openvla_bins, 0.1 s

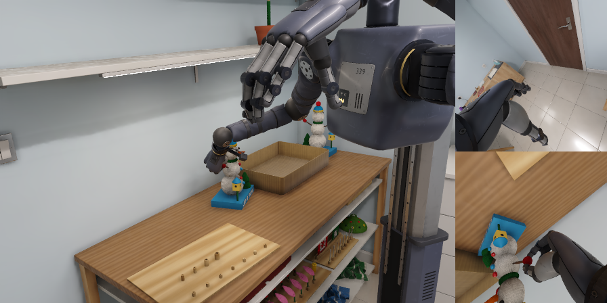R -21 59 1551, 22 9 97, -56 83 6, 6, tips 15 31 124, 16 59 125, 7 45 63, -10 43 56, -22 41 51. L 83 -58 467, 5 95 31, 95 -14 29, 96, tips 15 12 123, 21 -106 124, 4 -106 125, -13 -107 122, -28 -104 102. Camera 1489, -5 -95 -30

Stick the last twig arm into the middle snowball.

128 128 129 128 128 128 0 128 128 128 128 128 128 128 128 128 128 128 128 128 128 128 128 128 128 128 128 128 255 128 128 128 128 128 128 128 128 128 128 128 128 128 128 128
